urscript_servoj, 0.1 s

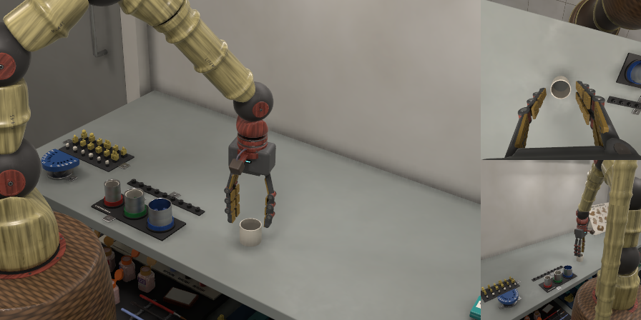R joints 33 4 43 94 0 39 -47, 452 -270 69, -1 1 -100, -23 97 1, 67. Torso joints 219. Base. Camera -763 -1096 1063, 71 50 -50, 58 -82 0
servoj([0.5726, 0.0697, 0.7541, 1.6410, 0.0049, 0.6816, -0.8130])
rq_move(125)
set_torso([0.219])
set_base([0.000, 0.000, 0.0000])

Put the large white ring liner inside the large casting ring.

servoj([0.5734, 0.0811, 0.7622, 1.6377, 0.0051, 0.6648, -0.8141])
